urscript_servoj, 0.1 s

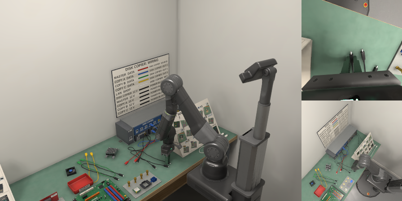R joints -20 46 114 18 21 164, 385 76 14, -4 10 -99, -33 94 11, 10. Torso joints 536. Base. Camera -664 1061 1189, 69 -57 -44, -65 -76 -4
servoj([-0.3435, 0.8104, 1.9904, 0.3058, 0.3620, 2.8571])
rq_move(232)
set_torso([0.536])
set_base([0.000, 0.000, 0.0000])

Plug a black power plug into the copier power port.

servoj([-0.3354, 0.7575, 1.9716, 0.2315, 0.4285, 2.8546])
rq_move(255)
